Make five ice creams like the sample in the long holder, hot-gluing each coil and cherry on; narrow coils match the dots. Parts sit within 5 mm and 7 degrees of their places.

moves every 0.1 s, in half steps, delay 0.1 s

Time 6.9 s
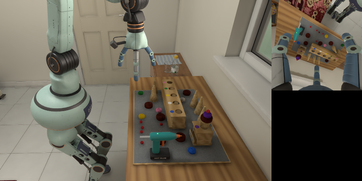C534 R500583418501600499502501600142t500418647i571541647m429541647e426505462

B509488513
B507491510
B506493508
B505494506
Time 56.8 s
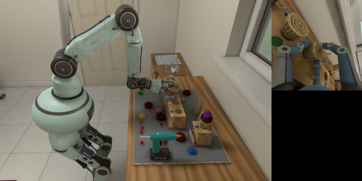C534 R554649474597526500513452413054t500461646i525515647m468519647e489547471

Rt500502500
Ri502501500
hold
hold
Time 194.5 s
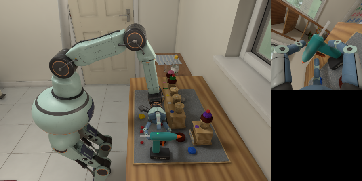C534 R522652392495510401501599510070t500457646i538522646m463521646e498563456

R514502534558542484500t500503501i496498500m503498500
R516506524566542480500t500503500i496497499m504497499
R514510516568538476500t500503500i497498500m503498500
R512514512566534472500t500503500i496498500m504498500
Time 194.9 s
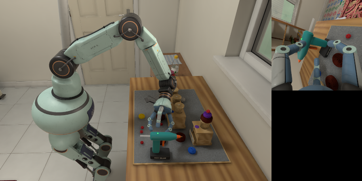C534 R524653401472549418520587545065t500459647i535521646m465520646e492551456

R510518510566534468500t500500501i500500501m500501500
R508522508566534464500m499501500
R506526504562532460500t500499500
R504532502556534456500
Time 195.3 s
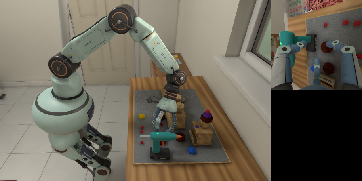C534 R526658405472587460551549571062t500461647i534520647m466520646e485542445

R502536502548534456500
R500532498532528466500
R498520494518520480500
R498512498508510490500
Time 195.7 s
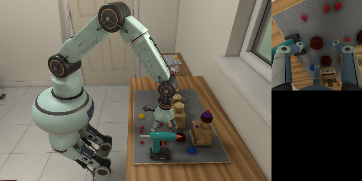C534 R528665406496600496575506566063t500460647i534520647m466520646e479538434

hold
hold
hold
hold
R498508498
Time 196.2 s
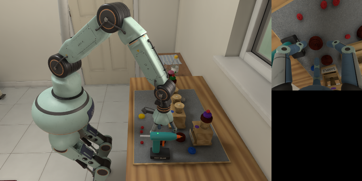C534 R528667406500600499578500562063t500460647i534520647m466520646e479538433

R498518498
R498532498
R498542498
R498534498
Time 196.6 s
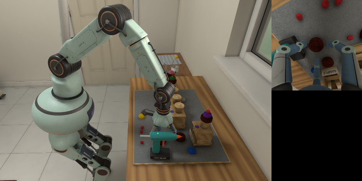C534 R528671406500600500578500562063t500460647i534520647m466520646e480540432

R500520500t500505500i495497500m504498501
R500508500
Rt500505500i495497500m504498500
Rt500505500i495497500m505497500
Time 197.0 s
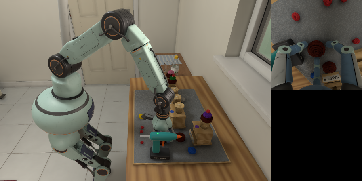C534 R527676406500600500578500563057t500464647i531518647m468519647e482544430

Rt500505500i495497500m505497500
Rt500501500i499499500m501499500
Rt500504499i495497498m505497498
Rt500507497i490494496m509494496
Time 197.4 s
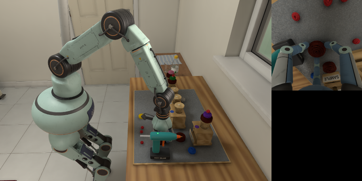C534 R527676406500600500578500562051t500467647i528516647m470517647e482544430

R500498500t500510497i488493495m512493496
R502486502t500509497
R506468506
R518434520500500498500
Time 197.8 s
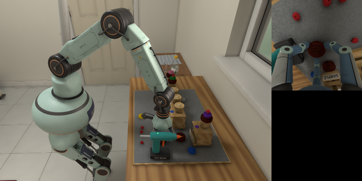C534 R528674406500600500578500562048t500468646i527515646m471517646e482543431

R532404536500502496500
R544390550
R552394560
R560400566500500498500
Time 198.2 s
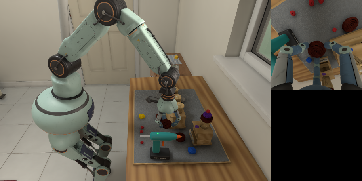C534 R535653415502600499579499562048t500468646i527515646m471517646e476533438

R566412572
R568434576
R566462574502498502500
R548494552502498504500
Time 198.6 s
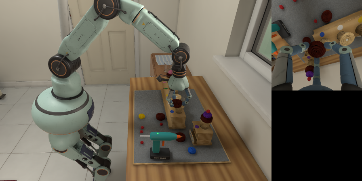C534 R549636431503600499579498562048t500468646i527515646m471517646e474529447

R526516528502498506500
R508516510
hold
hold
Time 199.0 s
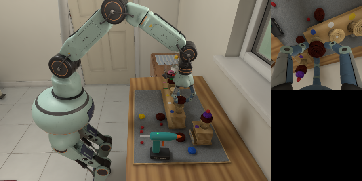C534 R554638437500600500578500563048t500468646i527515646m471517646e479534450

hold
hold
R500506498
R498514498
R498522498
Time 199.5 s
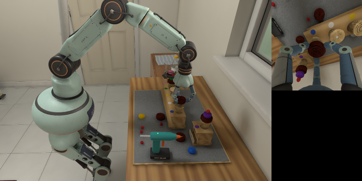C534 R554638437500600500578500563048t500468646i527515646m471517646e479534449

R498524498
R498520500
R500512500t500507498i492496497m508495497
Rt500502499i497498499m503498499
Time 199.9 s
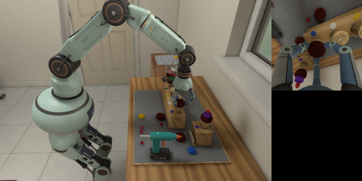C534 R554642436500600500578500563048t500468646i527515646m471517646e481535449

R500502500t500499500i501500500m499501500
Rt500497500i503501500m497502500
Rt500495500i504502500m496502500
Rt500494500i506504500m495503500
Rt500496500m497501500
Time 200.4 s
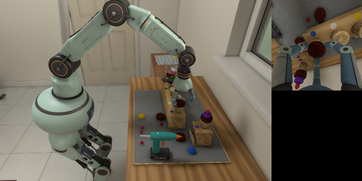C534 R554643436500600500578500563055t500464646i530517646m468518646e481535449

Ri502502500
R500498500
R500488500
R498474500
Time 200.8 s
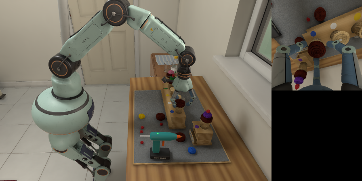C534 R554643436500600500578500563063t500461646i534520646m466519646e481535449

R488448500500502498500
R476428492498504496500
R466444460498512498500
R464480428498522500500
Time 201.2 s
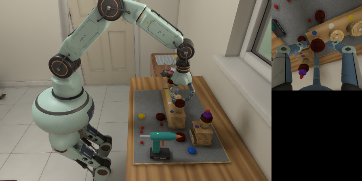C534 R551632436502600500579499562063t500461646i534520646m466519646e475529450

R478528410500538502500
R494566412500554502500
R508592426500562500500
R516604444500560498500
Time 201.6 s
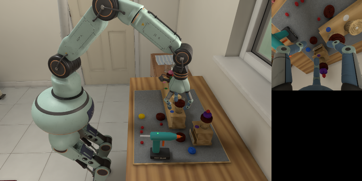C534 R546637418501600499593500537063t500461646i534520646m466519646e475530442

R522612466500550500500
R526610484500536500500
R522584496500518500500
R514552502500506500500
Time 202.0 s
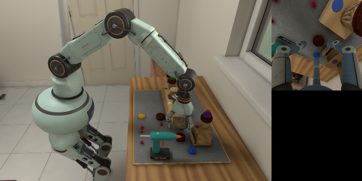C534 R551660409500600500600500500063t500461646i534520646m466519646e486546435

R506522504
R502506502
hold
hold
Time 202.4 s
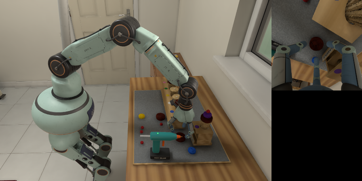C534 R553667410500600500600500497063t500461646i534520646m466519646e489551434

hold
R500508498
R500520498
R500532498
R502540498
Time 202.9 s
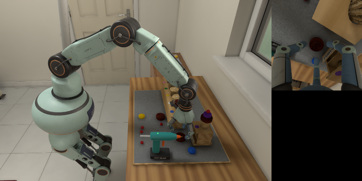C534 R553669409500600500600500497063t500461646i534520646m466519646e489553434

R500534498
R500520500t500504500i496497500m504498500
R500508500
Rt500504500i496497500m504498500
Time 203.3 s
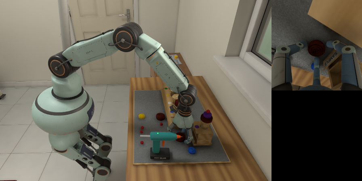C534 R553676409500600500600500498061t500461646i533519646m466519646e491557433

Rt500504500i496498500m504498500
Rt500504500i496498500m504498500
Rt500504500i496498500m504498500
Rt500501499i498498499m502499499
Rt500504499i493496498m506497498
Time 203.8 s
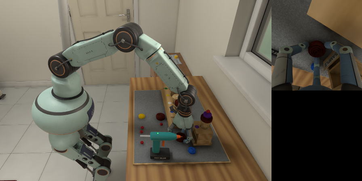C534 R553676409500600500600500498051t500467647i528517647m471516647e491557433

Rt500508497i489494496m510494496
Rt500509498i489494496m511494497
R500498500
R498486500
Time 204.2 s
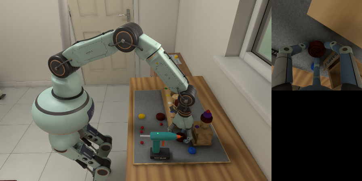C534 R553676409500600500600500498049t500467646i527516646m472516646e491557433

R498464500
R494424504498502496500
R492386512498502492500
R492370528498504492500
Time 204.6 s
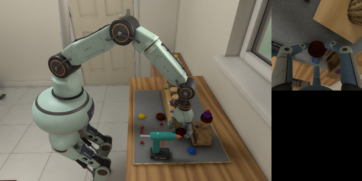C534 R552664410503600499600497497049t500467646i527516646m472516646e488551434

R498372542496506492500
R506384564498506494500
R512398584500504496500
R516426604502500498500
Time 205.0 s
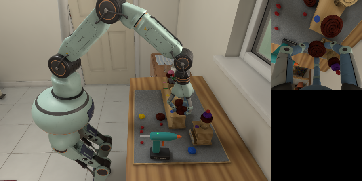C534 R552637421509600497599491493049t500467646i527516646m472516646e476532443

R519456618502496502500
R513500622504494508500
R507536612504494512500
R500546578504494512500
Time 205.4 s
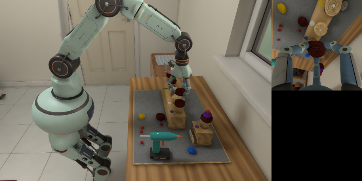C534 R555631447506600499600494496049t500467646i527516646m472516646e474528453

R496536544502496510500
R496520516
hold
R500500500502500500500
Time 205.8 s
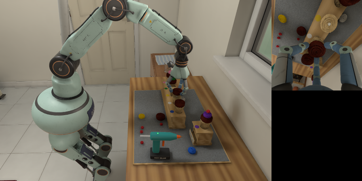C534 R554637455500600499600500498049t500467646i527516646m472516646e479532458

hold
hold
R500508498
R500516498
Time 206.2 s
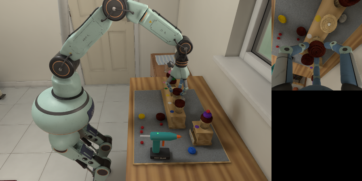C534 R554638455500600500600500498049t500467646i527516646m472516646e479532458

R500522500
R500526500
R500522500
R500512500t500506498i493495497m508496497
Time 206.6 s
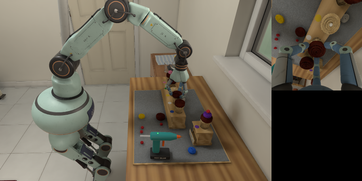C534 R554643455500600500600500498049t500467646i527516646m472516646e480534457

Rt500502499i498498499m503498499
R500504500t500499500i501501500m499501500
Rt500497500i502502500m497502500
Rt500495500i504503500m495502500
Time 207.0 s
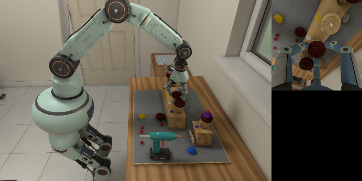C534 R554643455500600500600500498051t500466646i529517646m471517646e481535457

Rt500494500i505503500m495503500
Rt500497500
R500496500i502501501
R500486500
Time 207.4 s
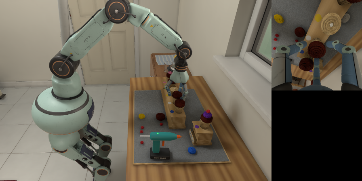C534 R554643455500600500600500498062t500461646i534520646m466519646e481535457

R498472498498498500500t500498500i502501500m498501500
R488448484486486504500
R476432468474474508500
R460452446460464520500
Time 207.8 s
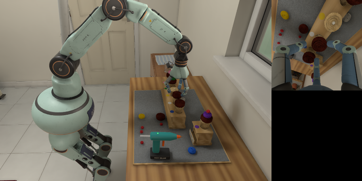C534 R552635453498600493600502505066t500459646i535520646m465520646e478532458

R450484428450456532500
R452508426448454538500
R456520432448456542500
R458526438446456546500
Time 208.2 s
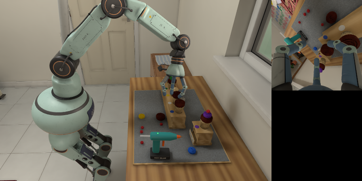C534 R542632437485589456590531531066t500459646i536521646m464520646e477530461

R462528442448458548500
R462532444450458550500
R462534444450460550500
R464536442450462552500
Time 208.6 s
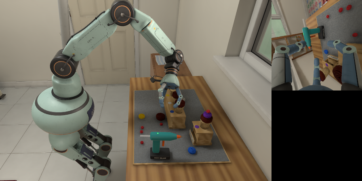C534 R533637423478558421561571535067t500459646i536521646m464520646e484539465

R464540440452462556500
R462546432456464556500
R462548428460466554500
R472542442470476540500
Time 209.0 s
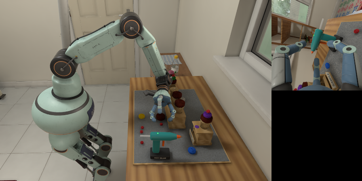C534 R526645408487519403518597517067t500459646i536521646m464520646e493554466

R484528462482486524500
R492514482492494512500
R494506494
hold
